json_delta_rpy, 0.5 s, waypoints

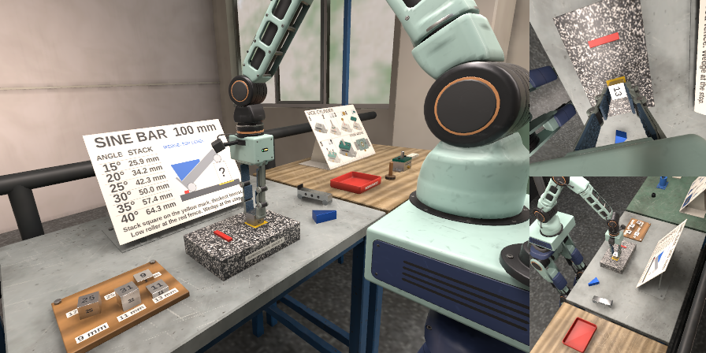R 455 53 92, 1 1 -100, 100 -2 1, 34. Base. Camera -70 495 375, 71 -65 -28, -69 -73 -5

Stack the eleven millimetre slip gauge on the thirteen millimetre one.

{"arm": {"position": {"x": -0.5, "y": 2.1, "z": 7.3}, "rotation": {"roll": -0.1, "pitch": 0.0, "yaw": 0.0}, "grip": 0.32}, "base": {"forward": -0.1, "left": 0.1, "turn_left": 0.0}}
